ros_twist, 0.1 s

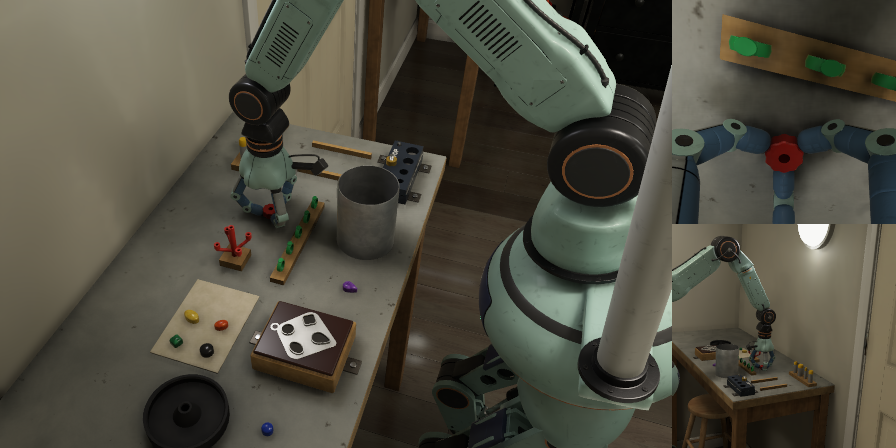R 462 -36 5, -1 0 -100, 28 96 0, 26, tips 0 -21 134, 18 10 134, -19 10 134. Base. Camera 91 719 783, 22 -68 -69, -95 -32 1

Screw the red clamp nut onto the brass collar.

twist: {linear: {x: 0.000, y: 0.000, z: 0.000}, angular: {x: 0.00, y: 0.00, z: 0.00}}
gripper: {position: 0.010}
thumb: {thumb_x: 0.000, thumb_y: 0.028, thumb_z: -0.010}
index: {index_x: -0.032, index_y: -0.021, index_z: -0.019}
middle: {middle_x: 0.030, middle_y: -0.021, middle_z: -0.019}
cmd_vel: {linear: {x: 0.000, y: 0.000}, angular: {z: 0.00}}
